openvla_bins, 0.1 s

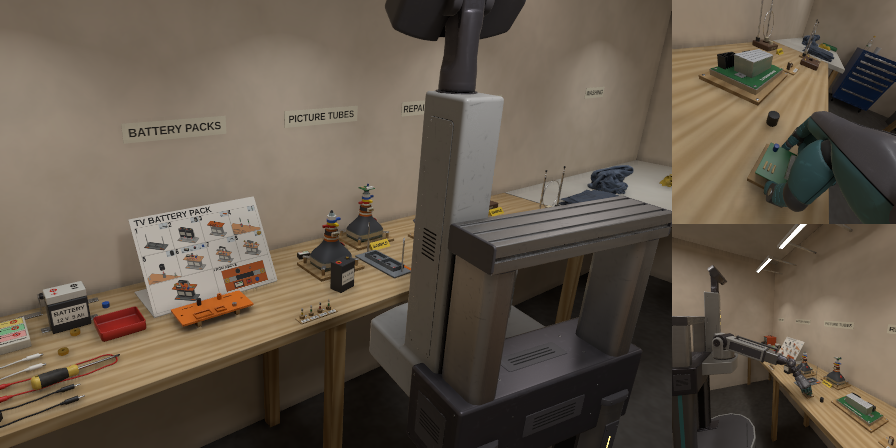R 366 132 1872, -22 78 59, 81 -19 56, 25, tips 15 14 122, 15 75 123, 7 33 77, -8 29 70, -17 31 62. Base. Camera 1603, 2 -93 -35

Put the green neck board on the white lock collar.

128 124 126 128 128 128 27 128 128 128 128 128 128 128 128 128 128 128 128 128 128 128 128 128 128
